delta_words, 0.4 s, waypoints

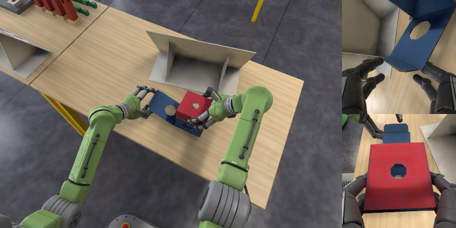R 114 726 392, -54 80 28, 47 0 89, 98, tips 18 -58 148, 18 56 147, -18 56 147, -18 -57 147. L -84 776 475, 56 53 64, -6 79 -60, 60, tips 18 38 146, 18 -38 147, -18 -37 146, -18 38 147. Base. Camera 851, 1 89 46, 100 -1 0

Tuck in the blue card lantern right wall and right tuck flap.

R down 21 tipaway 0 close 15t500510501i500479501m500479501r500524501 L right 30 up 28 near 15 open 1t500500500i500499500m500500500r500500500 B500500500
